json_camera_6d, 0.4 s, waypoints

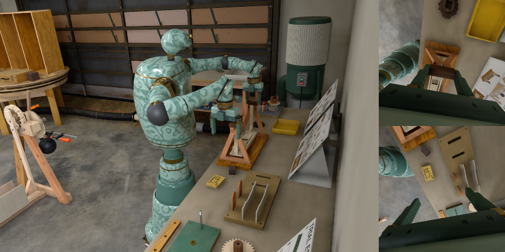R 157 32 1289, 8 91 41, 81 18 -56, 110. L 381 -143 1803, 7 91 41, 89 12 -43, 57. Base. Camera 872, -7 -91 -41
{"right": {"position": [0.157, 0.032, 1.289], "rotation": [0.578, -0.373, 0.725, 0.812, 0.179, -0.555], "gripper": 0.110}, "left": {"position": [0.381, -0.143, 1.803], "rotation": [0.445, -0.393, 0.805, 0.893, 0.122, -0.434], "gripper": 0.057}, "base": [0.000, 0.000, 0.000]}

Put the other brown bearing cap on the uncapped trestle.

{"right": {"position": [0.157, 0.032, 1.290], "rotation": [0.579, -0.369, 0.727, 0.811, 0.173, -0.558], "gripper": 0.110}, "left": {"position": [0.381, -0.142, 1.804], "rotation": [0.445, -0.396, 0.803, 0.893, 0.125, -0.433], "gripper": 0.072}, "base": [0.000, 0.000, 0.000]}
